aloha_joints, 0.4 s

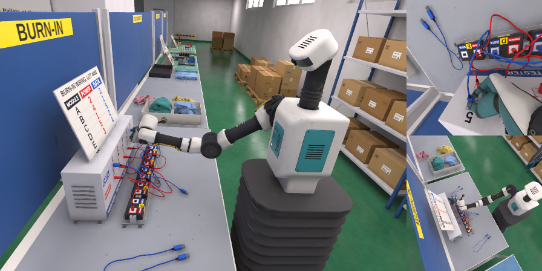R joints 46 10 54 -31 -67 -132, 658 -479 1025, 63 -77 -7, -9 2 -100, 0, tips 18 37 124, 16 57 126, 7 45 63, -10 43 55, -22 42 51. Torso joints 401. Base. Camera 402 738 1619, -9 -89 -44, -100 6 8
[0.804, 0.168, 0.934, -0.534, -1.162, -2.304, 0.00, 0.018, 0.037, 0.124, 0.016, 0.057, 0.126, 0.007, 0.045, 0.063, -0.010, 0.043, 0.055, -0.022, 0.042, 0.051, 0.401, 0.000, 0.000, 0.000]

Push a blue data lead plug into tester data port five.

[0.834, 0.165, 0.890, -0.539, -1.136, -2.299, 0.00, 0.019, 0.067, 0.109, 0.023, 0.024, 0.108, 0.007, 0.045, 0.063, -0.011, 0.043, 0.056, -0.022, 0.042, 0.051, 0.402, 0.000, 0.000, 0.000]
